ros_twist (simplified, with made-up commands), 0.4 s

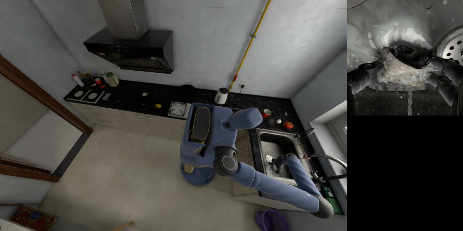R 799 56 663, 34 2 -94, -3 100 1, 75, tips 0 -48 176, 15 51 178, -15 47 178. Base. Camera -182 -510 2133, -18 56 -81, 97 25 -4

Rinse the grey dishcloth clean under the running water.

twist: {linear: {x: 0.000, y: 0.000, z: 0.000}, angular: {x: 0.00, y: 0.00, z: 0.00}}
gripper: {position: 0.071}
thumb: {thumb_x: 0.000, thumb_y: 0.000, thumb_z: 0.000}
index: {index_x: 0.000, index_y: -0.011, index_z: -0.002}
middle: {middle_x: 0.000, middle_y: 0.000, middle_z: 0.000}
cmd_vel: {linear: {x: 0.000, y: 0.000}, angular: {z: 0.000}}
